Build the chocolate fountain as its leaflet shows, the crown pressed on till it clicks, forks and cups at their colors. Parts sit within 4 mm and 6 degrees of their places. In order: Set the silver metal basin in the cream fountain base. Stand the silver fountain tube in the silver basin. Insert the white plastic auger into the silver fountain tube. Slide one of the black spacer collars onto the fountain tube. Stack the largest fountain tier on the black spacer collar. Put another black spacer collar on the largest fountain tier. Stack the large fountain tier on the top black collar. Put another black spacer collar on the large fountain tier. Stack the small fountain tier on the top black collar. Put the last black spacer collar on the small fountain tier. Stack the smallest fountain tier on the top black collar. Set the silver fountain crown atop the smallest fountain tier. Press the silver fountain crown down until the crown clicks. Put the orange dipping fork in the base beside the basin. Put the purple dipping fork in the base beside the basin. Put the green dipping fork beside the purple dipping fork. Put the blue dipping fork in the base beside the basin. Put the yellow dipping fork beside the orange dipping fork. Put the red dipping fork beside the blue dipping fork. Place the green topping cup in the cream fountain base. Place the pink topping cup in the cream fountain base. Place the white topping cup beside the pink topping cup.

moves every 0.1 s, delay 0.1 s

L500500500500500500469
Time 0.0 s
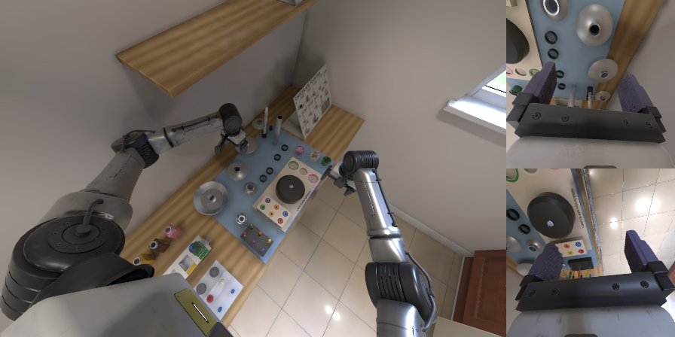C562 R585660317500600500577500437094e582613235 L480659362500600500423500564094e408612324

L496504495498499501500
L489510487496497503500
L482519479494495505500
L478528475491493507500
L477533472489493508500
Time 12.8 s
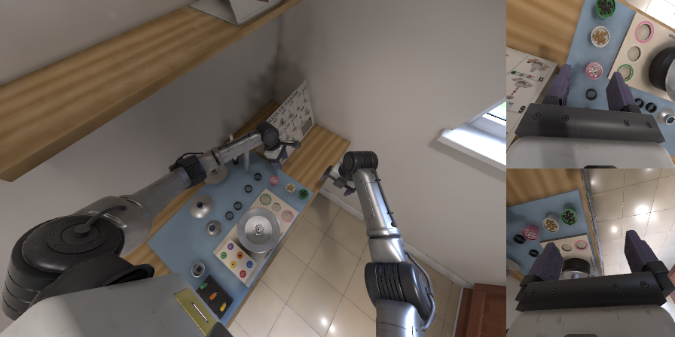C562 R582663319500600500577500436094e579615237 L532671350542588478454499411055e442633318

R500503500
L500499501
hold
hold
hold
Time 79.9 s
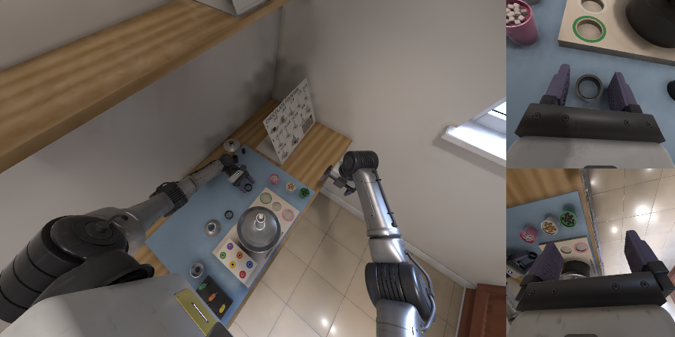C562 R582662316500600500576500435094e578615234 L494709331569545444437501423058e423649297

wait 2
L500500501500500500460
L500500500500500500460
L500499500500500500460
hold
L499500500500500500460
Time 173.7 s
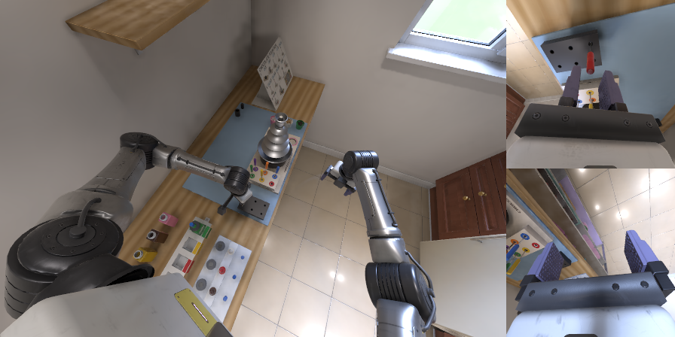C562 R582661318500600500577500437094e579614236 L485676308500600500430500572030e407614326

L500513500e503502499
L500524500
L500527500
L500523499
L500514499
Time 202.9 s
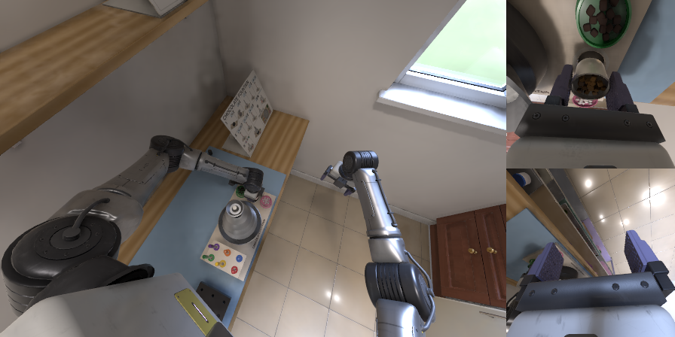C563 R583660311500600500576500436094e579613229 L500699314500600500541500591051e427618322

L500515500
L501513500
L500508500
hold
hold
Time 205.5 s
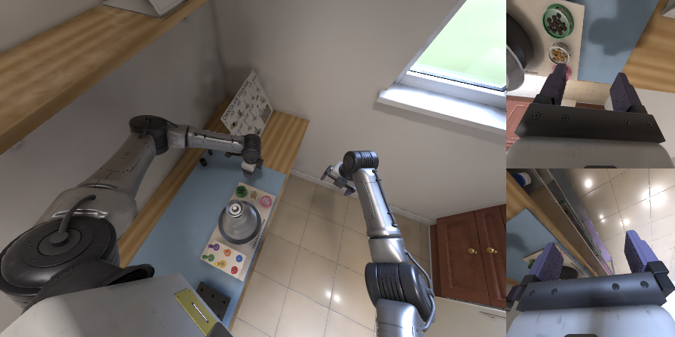C563 R583660311500600500576500436094e579613229 L497672336500600500541500591068e420602329

L485498503
hold
hold
hold
hold
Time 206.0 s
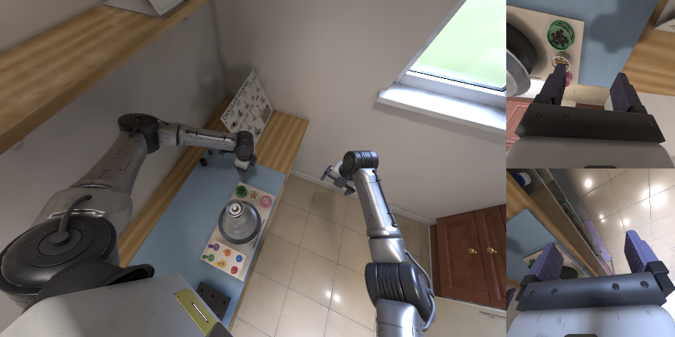C563 R583660311500600500576500436094e579613229 L492671337500600500541500591068e414600329

hold
hold
hold
hold
hold
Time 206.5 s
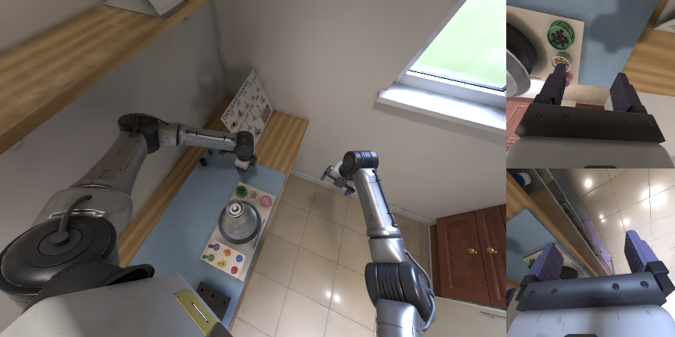C563 R583660311500600500576500436094e579613229 L492671337500600500541500591068e414600329

hold
hold
hold
hold
hold
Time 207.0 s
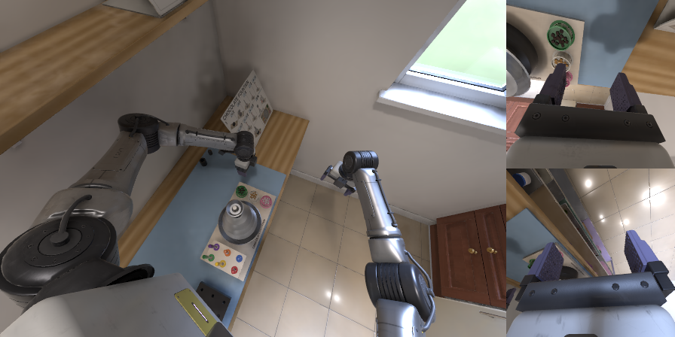C563 R583660311500600500576500436094e579613229 L492671337500600500541500591068e414600329

done
